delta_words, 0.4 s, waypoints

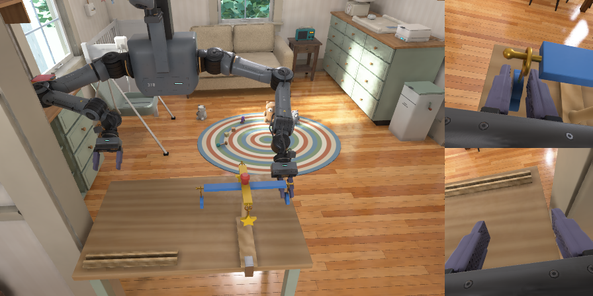R -494 729 900, 3 57 -82, -100 -1 -4, 82. L 223 774 766, 3 55 -84, -100 0 -4, 24. Base. Camera 937, -2 58 81, 100 3 0

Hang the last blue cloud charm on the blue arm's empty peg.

L up 1 away 2 open 15 B500500500
